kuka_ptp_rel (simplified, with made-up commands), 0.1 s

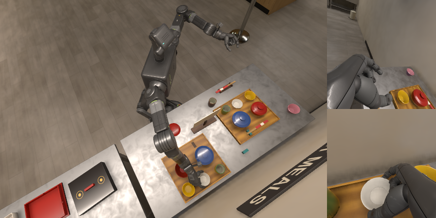R joints -53 122 -18 95 -15 -33 -139, 419 -616 43, 60 16 -78, 24 -97 -1, 54, tips 15 -1 125, 15 91 126, 6 45 63, -10 43 56, -22 41 51. L joints 70 91 -62 132 47 -45 125, 461 301 331, 58 -65 -50, -75 -66 0, 32, tips 15 -14 124, 15 -79 125, 6 -44 74, -10 -40 66, -21 -39 60. Torso joints 350. Base. Camera 263 -647 1215, -19 37 -91, 96 25 -10

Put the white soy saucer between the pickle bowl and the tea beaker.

R: PTP_REL {A1 -0.01, A2 -0.09, A3 0.01, A4 -0.11, A5 -0.09, A6 0.09, A7 0.01}
R: GRIP(38.9)
L: GRIP(32.8)
